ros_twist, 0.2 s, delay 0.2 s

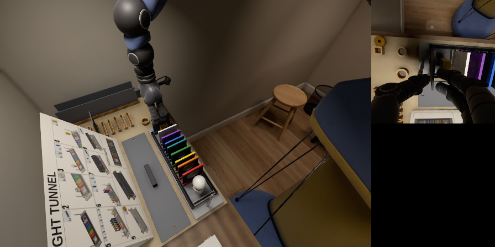R 606 -377 132, -3 7 -100, -38 92 8, 11, tips 0 -18 176, 15 16 178, -15 16 178. Base. Camera 549 94 663, -9 -62 -78, -99 13 1

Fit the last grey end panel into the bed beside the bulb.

twist: {linear: {x: 0.017, y: -0.003, z: 0.062}, angular: {x: -0.01, y: 0.01, z: 0.13}}
gripper: {position: 0.016}
thumb: {thumb_x: 0.000, thumb_y: 0.000, thumb_z: 0.000}
index: {index_x: 0.000, index_y: 0.000, index_z: 0.000}
middle: {middle_x: 0.000, middle_y: 0.000, middle_z: 0.000}
cmd_vel: {linear: {x: 0.000, y: 0.000}, angular: {z: 0.00}}
